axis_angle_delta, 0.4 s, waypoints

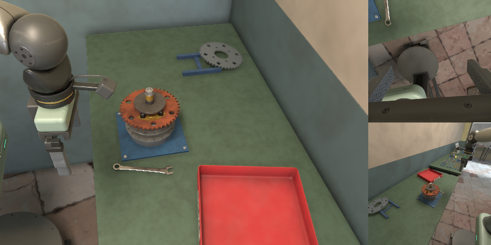R 393 -214 263, 0 0 -100, -16 -99 0, 108. Camera 487 -669 777, 18 66 -73, 97 -22 4

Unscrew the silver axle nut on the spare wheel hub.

position: 7.2 12.7 0.2; rotation: 0.03 0.00 -1.00 14.4; gripper: 3.0
